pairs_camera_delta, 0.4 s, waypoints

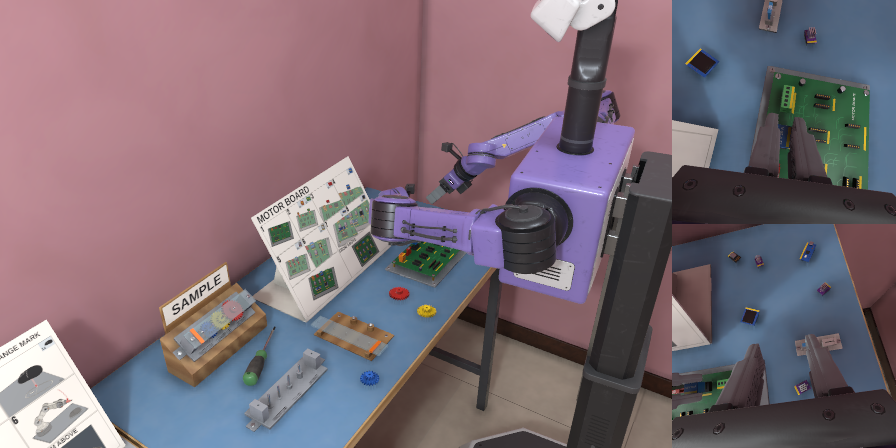R 304 -89 1812, -49 49 72, 58 -43 69, 45. L 233 35 1737, 38 43 82, 81 26 -52, 15. Base. Camera 987, -4 -86 -51

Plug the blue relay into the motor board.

L: position x=-1 y=+4 z=+1 rotation rx=+0.0 ry=-0.1 rz=+0.0 grip=-7 | base forward=+0 left=+0 turn_left=+0.0
